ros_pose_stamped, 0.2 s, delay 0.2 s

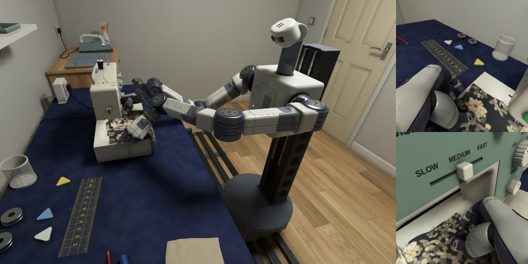R 765 -274 102, 59 35 -73, 52 -86 0, 15, tips 16 27 124, 15 71 125, 6 44 72, -9 40 64, -21 39 58. L 764 -44 102, 58 -35 -73, -52 -86 0, 25, tips 15 -18 124, 16 -74 125, 6 -43 74, -10 -40 66, -21 -39 59. Base. Camera 725 764 638, -29 -79 -54, -95 32 5
right_pose: {position: {x: 0.7649, y: -0.2744, z: 0.1015}, orientation: {x: -0.896, y: -0.248, z: -0.354, w: 0.099}}
right_gripper: {position: 0.0147}
right_thumb: {thumb_x: 0.0160, thumb_y: 0.0274, thumb_z: 0.1242}
right_index: {index_x: 0.0153, index_y: 0.0706, index_z: 0.1253}
right_middle: {middle_x: 0.0064, middle_y: 0.0436, middle_z: 0.0720}
right_ring: {ring_x: -0.0095, ring_y: 0.0403, ring_z: 0.0642}
right_little: {little_x: -0.0210, little_y: 0.0391, little_z: 0.0583}
left_pose: {position: {x: 0.7635, y: -0.0444, z: 0.1019}, orientation: {x: 0.897, y: -0.249, z: 0.353, w: 0.098}}
left_gripper: {position: 0.0252}
left_thumb: {thumb_x: 0.0152, thumb_y: -0.0184, thumb_z: 0.1244}
left_index: {index_x: 0.0155, index_y: -0.0739, index_z: 0.1249}
left_middle: {middle_x: 0.0064, middle_y: -0.0432, middle_z: 0.0739}
left_ring: {ring_x: -0.0098, ring_y: -0.0400, ring_z: 0.0659}
left_little: {little_x: -0.0214, little_y: -0.0390, little_z: 0.0594}
base: {forward: 0.0000, left: 0.0000, turn_left: 0.000}

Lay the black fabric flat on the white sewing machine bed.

right_pose: {position: {x: 0.7880, y: -0.2713, z: 0.0977}, orientation: {x: -0.892, y: -0.240, z: -0.369, w: 0.101}}
right_gripper: {position: 0.0148}
right_thumb: {thumb_x: 0.0150, thumb_y: 0.0280, thumb_z: 0.1243}
right_index: {index_x: 0.0143, index_y: 0.0707, index_z: 0.1253}
right_middle: {middle_x: 0.0064, middle_y: 0.0438, middle_z: 0.0718}
right_ring: {ring_x: -0.0095, ring_y: 0.0405, ring_z: 0.0636}
right_little: {little_x: -0.0206, little_y: 0.0392, little_z: 0.0586}
left_pose: {position: {x: 0.7854, y: -0.0443, z: 0.0984}, orientation: {x: 0.893, y: -0.239, z: 0.369, w: 0.098}}
left_gripper: {position: 0.0231}
left_thumb: {thumb_x: 0.0118, thumb_y: -0.0209, thumb_z: 0.1244}
left_index: {index_x: 0.0155, index_y: -0.0740, index_z: 0.1249}
left_middle: {middle_x: 0.0064, middle_y: -0.0433, middle_z: 0.0740}
left_ring: {ring_x: -0.0098, ring_y: -0.0401, ring_z: 0.0656}
left_little: {little_x: -0.0210, little_y: -0.0391, little_z: 0.0591}
base: {forward: 0.0000, left: 0.0002, turn_left: 0.000}
